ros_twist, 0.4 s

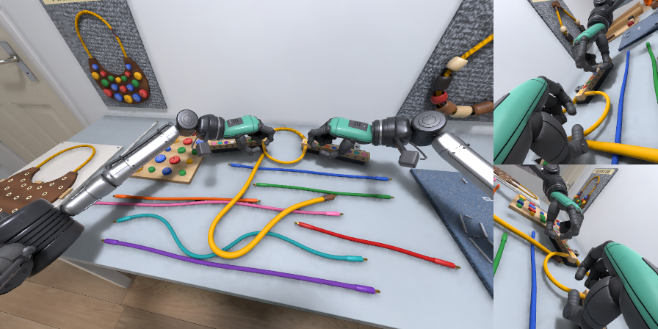R 627 -92 54, 15 51 -85, 27 80 53, 6, tips 18 31 106, 18 62 108, 6 43 74, -10 40 66, -21 39 60. L 626 52 52, 20 -49 -85, -35 77 -53, 6, tips 18 -32 106, 18 -62 108, 7 -43 74, -10 -40 66, -21 -39 59. Base. Head 10 27. Camera 217 16 380, 71 16 -69, 17 -98 -5

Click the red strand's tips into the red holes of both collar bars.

right_twist: {linear: {x: -0.074, y: -0.098, z: 0.009}, angular: {x: -0.16, y: 0.24, z: -0.66}}
right_gripper: {position: 0.015}
right_thumb: {thumb_x: -0.003, thumb_y: -0.014, thumb_z: -0.001}
right_index: {index_x: -0.002, index_y: 0.016, index_z: 0.000}
right_middle: {middle_x: 0.000, middle_y: 0.000, middle_z: 0.000}
right_ring: {ring_x: 0.000, ring_y: 0.000, ring_z: 0.000}
right_little: {little_x: 0.000, little_y: 0.000, little_z: 0.000}
left_twist: {linear: {x: -0.057, y: -0.052, z: 0.007}, angular: {x: 0.16, y: 0.20, z: 0.45}}
left_gripper: {position: 0.015}
left_thumb: {thumb_x: -0.002, thumb_y: 0.017, thumb_z: 0.000}
left_index: {index_x: -0.003, index_y: -0.016, index_z: 0.001}
left_middle: {middle_x: 0.000, middle_y: 0.000, middle_z: 0.000}
left_ring: {ring_x: 0.000, ring_y: 0.000, ring_z: 0.000}
left_little: {little_x: 0.000, little_y: 0.000, little_z: 0.000}
cmd_vel: {linear: {x: 0.000, y: 0.000}, angular: {z: 0.000}}
head: {pan: 0.00, tilt: 0.00}
